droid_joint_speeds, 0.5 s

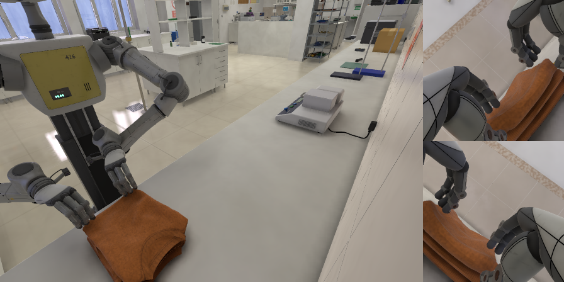R joints 17 53 -54 115 -39 -42 88, 607 -195 80, 64 13 -76, 72 22 65, 35, tips 14 25 134, 25 77 135, 7 76 135, -11 77 131. L joints 71 25 -111 109 -15 -91 111, 596 -59 81, 64 0 -77, -73 30 -61, 36, tips 14 -25 134, 24 -77 135, 7 -77 135, -11 -77 132. Torso joints 814. Base. Camera 1132 -193 571, -59 59 -55, 73 68 -4

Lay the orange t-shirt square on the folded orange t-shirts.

[0.05, 0.14, -0.06, 0.25, 0.27, -0.18, -0.13, 0.66, 0.000, 0.000, 0.000, 0.000, 0.000, 0.000, 0.000, 0.000, 0.000, 0.000, 0.000, 0.000, 0.05, 0.03, 0.06, 0.21, 0.15, -0.08, -0.05, 0.65, 0.000, 0.000, 0.000, 0.000, 0.000, 0.000, 0.000, 0.000, 0.000, 0.000, 0.000, 0.000, -0.002, 0.000, 0.000, 0.000]
